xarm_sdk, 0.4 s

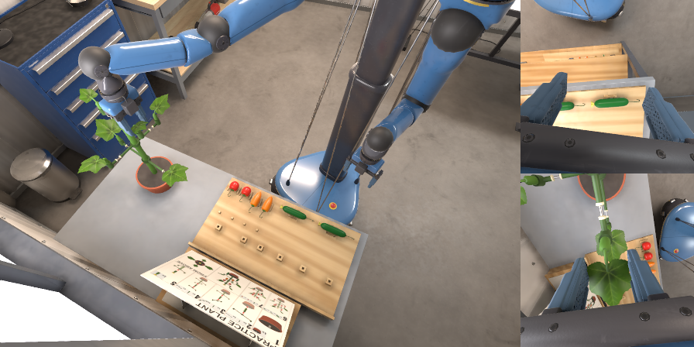R 734 -362 470, 0 4 -100, -99 -14 0, 49. L 275 216 225, 0 0 -100, 0 100 0, 94. Base. Camera 888 305 1158, -35 -34 -87, -67 74 -2
right.set_servo_cartesian([734.3, -361.7, 469.7, -179.9, 2.4, -81.8])
right.set_gripper_position(442)
left.set_servo_cartesian([274.6, 215.7, 224.5, 179.9, 0.1, -180.0])
left.set_gripper_position(850)
base.move(0.0, 0.0, 0.0)

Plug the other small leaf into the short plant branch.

right.set_servo_cartesian([733.6, -359.4, 464.3, -179.8, 0.3, -82.3])
right.set_gripper_position(353)
